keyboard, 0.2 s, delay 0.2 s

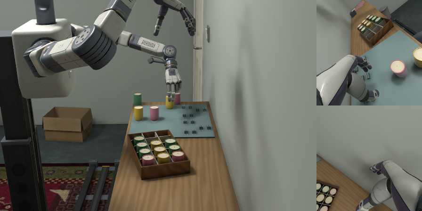R 47 236 1356, 0 100 0, 100 0 6, 96, tips 15 -12 123, 21 106 124, 4 106 125, -13 107 122, -28 104 102. L 46 661 1931, 1 100 0, -10 0 100, 60, tips 15 -9 124, 24 -84 126, 7 -84 125, -10 -40 66, -21 -39 60. Base. Camera 786, -1 34 94, 100 2 0

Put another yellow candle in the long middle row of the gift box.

L> d1 f8 w44 q4 x1
